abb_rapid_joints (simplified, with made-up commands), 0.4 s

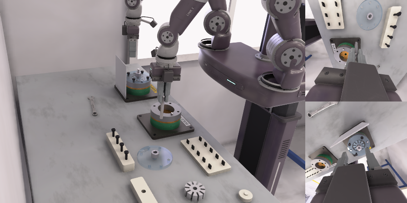R joints 33 16 19 111 0 33 -14, 348 -379 1053, 0 0 -100, -33 -94 0, 56. L joints -30 20 27 101 -1 32 109, 382 7 1024, 1 1 -100, 98 -21 1, 11. Torso joints 801. Base. Camera 832 864 1527, -38 -79 -47, -91 41 6
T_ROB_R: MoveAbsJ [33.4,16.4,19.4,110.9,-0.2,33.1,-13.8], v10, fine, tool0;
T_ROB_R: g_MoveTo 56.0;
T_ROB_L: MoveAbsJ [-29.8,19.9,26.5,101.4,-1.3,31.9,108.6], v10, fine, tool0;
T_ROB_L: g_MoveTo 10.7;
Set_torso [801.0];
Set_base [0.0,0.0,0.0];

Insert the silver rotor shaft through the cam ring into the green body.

T_ROB_R: MoveAbsJ [33.3,16.5,19.4,110.9,-0.1,33.1,-13.7], v10, fine, tool0;
T_ROB_L: MoveAbsJ [-45.0,22.5,27.2,99.5,0.0,30.5,119.0], v300, fine, tool0;
T_ROB_L: g_MoveTo 0.3;
Set_base [0.1,-0.1,0.0];
